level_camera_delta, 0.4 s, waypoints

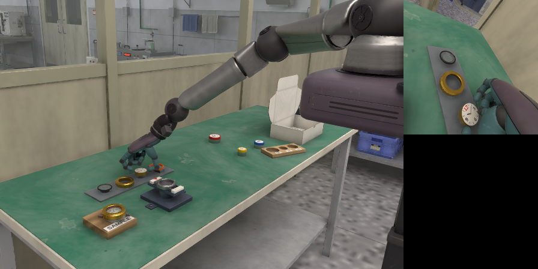R -180 482 1062, 0 100 0, -100 0 -6, 31, tips 16 15 107, 16 79 107, 6 44 74, -10 40 66, -21 39 60. Base. Camera 1303, 1 31 95, 100 -4 0

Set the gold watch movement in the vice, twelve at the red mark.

R500501500500500500494t501503499i501495500m501500500r500500500l500500500 B500500500
